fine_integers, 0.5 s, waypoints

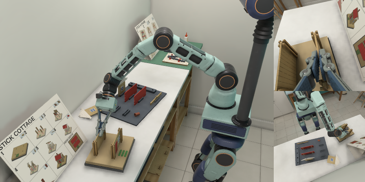R 556 353 113, -9 76 -64, 99 12 1, 3. Base. Camera -7 1289 1023, 31 -79 -53, -93 -36 0
55631,35322,11309,-15757,-17933,-7456,299,0,0,0

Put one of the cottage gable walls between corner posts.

55647,34863,11656,-15761,-17940,-7441,1800,-6,17,1
